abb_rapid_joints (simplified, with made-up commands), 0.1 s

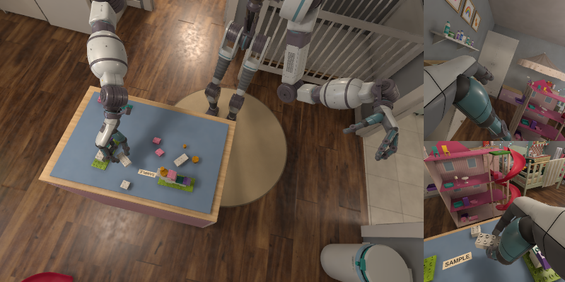R joints 88 47 -89 85 44 -34 95, 886 -201 93, 22 53 -82, 93 -37 1, 13, tips 22 35 153, 23 82 155, 9 56 79. L joints 26 15 68 122 65 -80 15, 470 638 323, 79 -43 -43, -60 -69 -41, 119, tips 21 13 152, 30 -130 154, 6 -130 154. Torso joints 521. Base. Camera 1041 196 1022, -40 -8 -91, -43 90 11
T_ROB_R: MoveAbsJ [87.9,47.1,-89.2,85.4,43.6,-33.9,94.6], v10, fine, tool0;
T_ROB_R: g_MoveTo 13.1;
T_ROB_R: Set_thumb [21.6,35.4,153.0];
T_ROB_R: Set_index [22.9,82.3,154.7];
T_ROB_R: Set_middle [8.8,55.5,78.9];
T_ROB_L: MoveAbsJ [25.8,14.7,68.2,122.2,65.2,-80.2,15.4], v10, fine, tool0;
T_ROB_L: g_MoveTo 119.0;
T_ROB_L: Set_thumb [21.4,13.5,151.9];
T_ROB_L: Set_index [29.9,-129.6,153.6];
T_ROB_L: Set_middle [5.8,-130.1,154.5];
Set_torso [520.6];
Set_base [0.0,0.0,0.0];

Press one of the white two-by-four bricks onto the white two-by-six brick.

T_ROB_R: MoveAbsJ [86.0,46.9,-86.2,87.6,34.4,-42.8,107.1], v150, fine, tool0;
T_ROB_R: g_MoveTo 0.0;
T_ROB_R: Set_thumb [22.7,45.7,150.7];
T_ROB_R: Set_index [24.3,72.7,152.3];
T_ROB_R: Set_middle [8.8,55.6,78.9];
T_ROB_L: MoveAbsJ [25.7,14.6,68.2,122.2,65.2,-80.2,15.4], v10, fine, tool0;
Set_base [0.0,-0.2,0.0];
